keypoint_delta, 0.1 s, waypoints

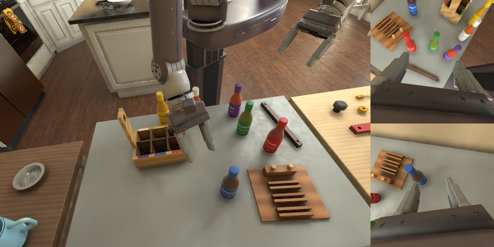R 12 405 255, 30 78 -55, -87 -1 -49, 56. L 331 314 541, -54 77 -35, -54 0 84, 94. Base. Camera 614, -5 75 66, 100 7 0

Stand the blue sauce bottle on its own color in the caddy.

R557504500509495503512497498 L500500500500500501498499500 B500500500
